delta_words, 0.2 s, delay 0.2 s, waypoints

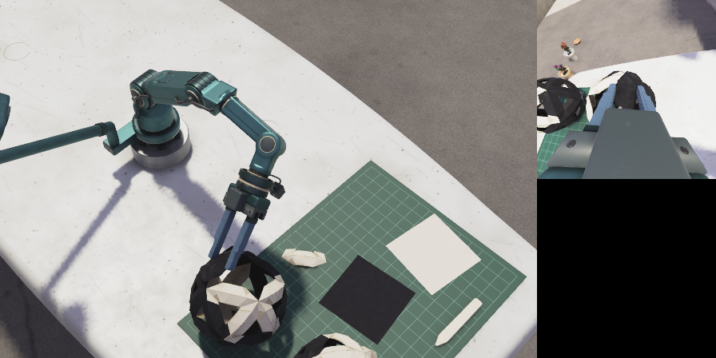R -88 1105 618, -39 62 -68, -68 30 66, 39. Camera 2027, 0 81 59, 100 0 0

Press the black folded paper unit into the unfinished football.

R right 2 down 6 near 2 tipaway 0 close 1
